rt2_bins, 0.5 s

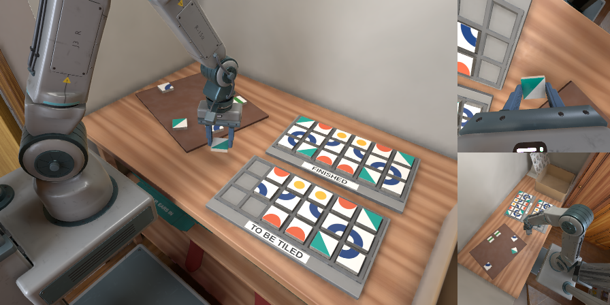R 419 -120 895, -1 1 -100, -53 85 1, 47. Base. Camera -75 -561 1456, 57 47 -67, 64 -77 0

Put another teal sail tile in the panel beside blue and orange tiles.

0 88 41 127 128 128 75 169 128 128 128
